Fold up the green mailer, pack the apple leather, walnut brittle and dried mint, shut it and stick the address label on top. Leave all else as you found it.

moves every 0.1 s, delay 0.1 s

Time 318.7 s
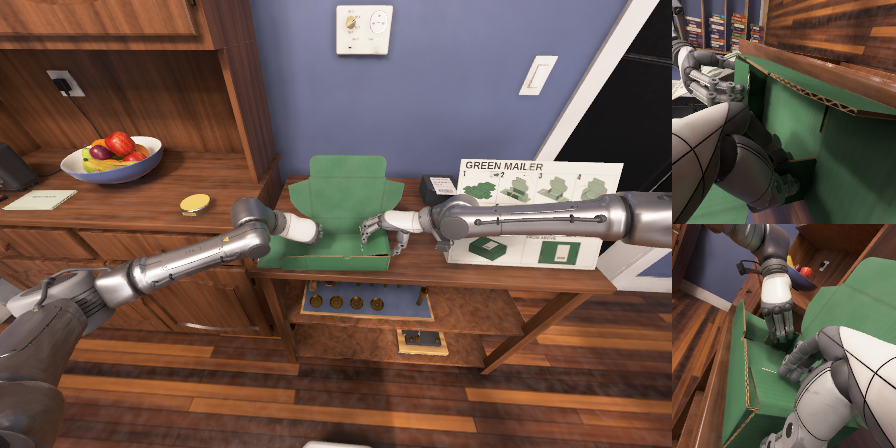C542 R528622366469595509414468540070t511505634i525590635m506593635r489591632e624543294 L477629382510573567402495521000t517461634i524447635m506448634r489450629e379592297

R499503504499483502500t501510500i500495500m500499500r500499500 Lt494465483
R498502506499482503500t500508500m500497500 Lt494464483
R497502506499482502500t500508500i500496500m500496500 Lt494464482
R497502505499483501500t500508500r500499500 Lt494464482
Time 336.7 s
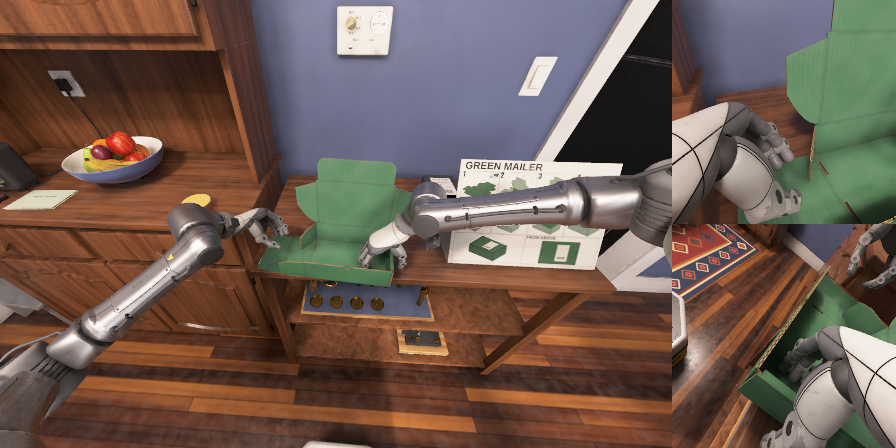C542 R532631353520598499402520507071t512508634i526597635m508593635r488594631e613541304 L457618370556583499485510402032t515473634i525425636m507425635r488425631e374608275

R500498498i501494500m499500500 L501499520494501519500
Ri499497500 L501499520495501519500
Ri496503499 L502501520495500518500
Rm500501500 L502504519494500518500
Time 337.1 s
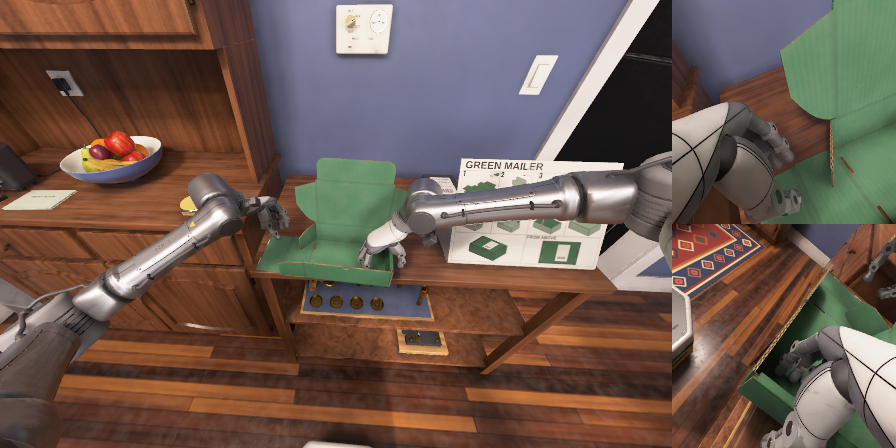C542 R531630353523597498403523506067t512508634i529589636m507593636r488594631e611539304 L456618379532594491482497402032t515473634i525425636m507425635r488425631e377597291

Ri497504500 L504508517494501519500
Ri499502500 L505511515495501519500
L505519513496500515500
L504528511497500511500
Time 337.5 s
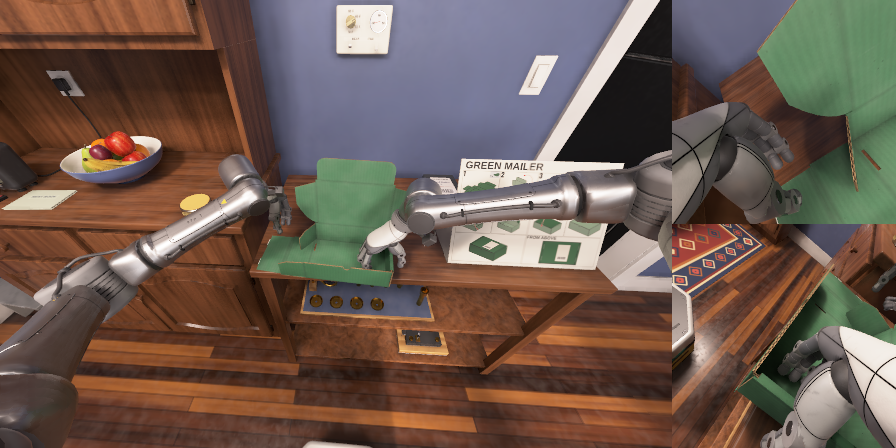C542 R531630353524597498403524506070t512508634i525594636m507594636r488594631e611539304 L456621386507598482484484403032t515473634i525425636m507425635r488425631e387590304

L503530506499501506500
L501527501
L500517494
L499508489500499500500
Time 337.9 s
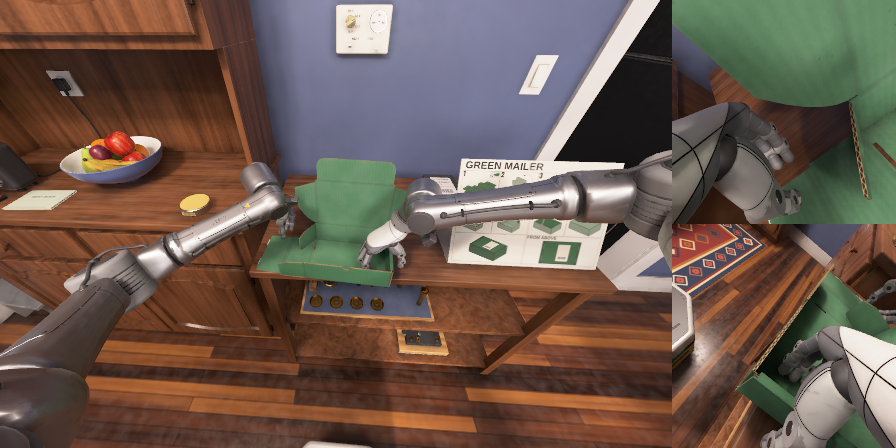C542 R531630353524597498403524506070t512508634i525594636m507594636r488594631e611539304 L457632390496598479485479403032t515473634i525425636m507425635r488425631e393591307

L498503486500498500500
L496503485500497500500
L496503484500496500500
L496503485499495500500
